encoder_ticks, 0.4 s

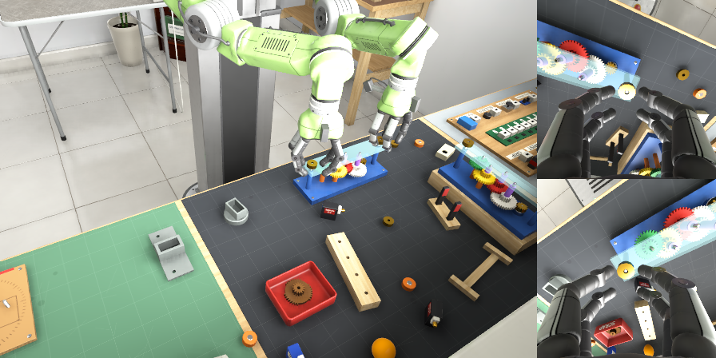R joints -22 -30 80 51 40 -122 0, 438 -60 102, 5 -2 -100, 45 90 0, 32, tips 19 -24 146, 18 24 147, -18 24 147, -18 -24 146. L joints -7 -28 61 75 48 -134 -16, 437 162 103, 5 2 -100, -32 95 0, 32, tips 18 24 146, 18 -24 147, -18 -23 146, -18 23 146. Torso joints 725. Base. Camera 953 -506 688, -61 39 -69, 49 87 6
1793,1704,2954,2629,2502,661,2053,32,19,-24,146,18,24,147,-18,24,147,-18,-24,146,1972,1731,2747,2900,2596,524,1870,32,18,24,146,18,-24,147,-18,-23,146,-18,23,146,725,0,0,2048

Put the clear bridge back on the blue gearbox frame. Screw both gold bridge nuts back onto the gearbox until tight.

1786,1736,2889,2685,2541,638,1497,32,19,-24,146,18,24,147,-18,23,147,-18,-23,146,1977,1668,2853,2820,2558,554,2433,32,18,24,146,18,-24,147,-18,-23,146,-18,23,146,725,0,0,2048
